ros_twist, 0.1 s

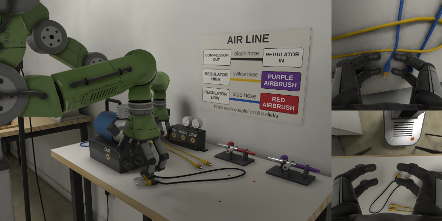R 212 -199 77, 0 0 -100, 0 100 0, 40, tips 18 -28 130, 18 28 131, -18 28 131, -18 -28 131. L 597 150 -3, 0 1 -100, 27 96 1, 23, tips 18 19 130, 18 -19 130, -18 -19 130, -18 19 130. Base. Camera -195 -702 362, 68 70 -20, 72 -70 0

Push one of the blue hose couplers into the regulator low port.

right_twist: {linear: {x: 0.000, y: 0.000, z: 0.000}, angular: {x: 0.00, y: 0.00, z: 0.00}}
right_gripper: {position: 0.040}
right_thumb: {thumb_x: 0.000, thumb_y: 0.000, thumb_z: 0.000}
right_index: {index_x: 0.000, index_y: 0.000, index_z: 0.000}
right_middle: {middle_x: 0.000, middle_y: 0.000, middle_z: 0.000}
right_ring: {ring_x: 0.000, ring_y: 0.000, ring_z: 0.000}
left_twist: {linear: {x: 0.000, y: 0.000, z: 0.000}, angular: {x: 0.00, y: 0.00, z: 0.00}}
left_gripper: {position: 0.023}
left_thumb: {thumb_x: 0.000, thumb_y: 0.000, thumb_z: 0.000}
left_index: {index_x: 0.000, index_y: 0.000, index_z: 0.000}
left_middle: {middle_x: 0.000, middle_y: 0.000, middle_z: 0.000}
left_ring: {ring_x: 0.000, ring_y: 0.000, ring_z: 0.000}
cmd_vel: {linear: {x: 0.000, y: 0.000}, angular: {z: 0.00}}
